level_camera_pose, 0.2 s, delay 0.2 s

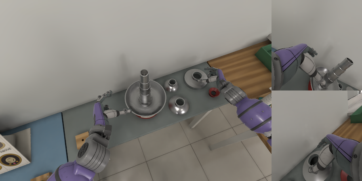R 323 753 479, -66 57 48, 59 0 80, 53, tips 15 1 124, 15 93 125, 6 44 74, -10 40 66. L -109 537 232, 58 53 62, 74 -3 -67, 93, tips 15 7 124, 24 -101 125, 7 -101 125, -10 -40 66. Base. Camera 825, -7 88 46, 100 8 0
R581688370434557548559500580053t500500500i500500500m500500500r500500500 L473634308558553562574497433093t500500500i500500500m500500500r500500500 B500500500

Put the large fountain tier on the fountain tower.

R579692371434558548559500580043t500506501i500495501m500500499 L473634308558553562574497433094t500501500i500499500m500499500
